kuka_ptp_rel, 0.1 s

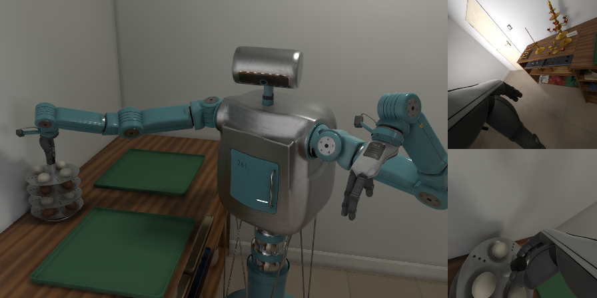R joints 85 42 -28 34 0 -107 86, 516 -648 227, 0 0 -100, -49 -87 0, 31, tips 14 23 124, 21 68 126, 4 70 125. L joints 24 82 38 119 91 -107 25, 358 440 402, 0 0 -100, -100 0 0, 96, tips 15 12 123, 21 -106 124, 4 -106 125. Torso joints 278. Base. Camera 1150 708 841, -71 -59 -38, -65 76 2

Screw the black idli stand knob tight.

R: PTP_REL {A1 -2.96, A2 1.80, A3 0.78, A4 5.59, A5 1.63, A6 -0.43, A7 -2.77}
R: GRIP(32.1)
R: SET_index({index_x 0.3, index_y 1.8, index_z 0.7})
L: PTP_REL {A1 0.03, A2 0.04, A3 0.02, A4 0.07, A5 0.06, A6 -0.01, A7 0.09}
